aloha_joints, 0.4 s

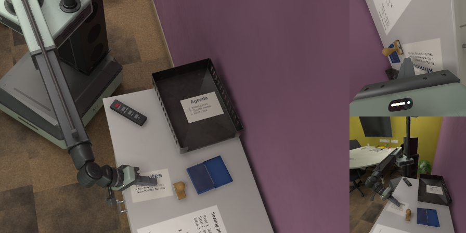R joints -56 363 53 -78 9, 411 886 36, -53 61 -59, 39 -44 -81, 0. Torso joints 487. Camera 885 1169 1579, -42 -20 -88, -53 85 6
[-0.973, 0.363, 0.925, -1.366, 0.152, 0.00, 0.487]

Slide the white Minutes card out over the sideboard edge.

[-0.981, 0.364, 0.882, -1.365, 0.166, 0.00, 0.488]
